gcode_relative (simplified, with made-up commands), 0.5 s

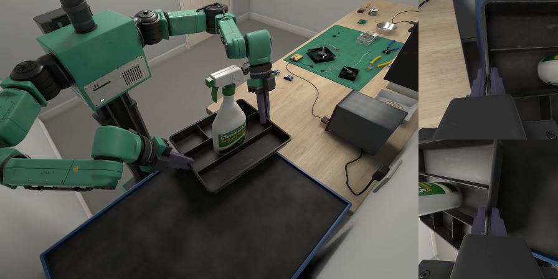R 498 -48 237, 20 58 -79, -17 -77 -61, 8. L 562 239 228, 37 -22 -90, -21 -97 15, 7. Camera 812 -232 752, -48 43 -76, 73 68 -9

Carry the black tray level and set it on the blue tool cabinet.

T1 G91 G1 X44.5 Y-80.3 Z-4.8 A0.1 B-0.2 C-1.5 S0.0
T2 G91 G1 X52.3 Y-82.1 Z-4.5 A0.1 B0.0 C-1.4 S0.0
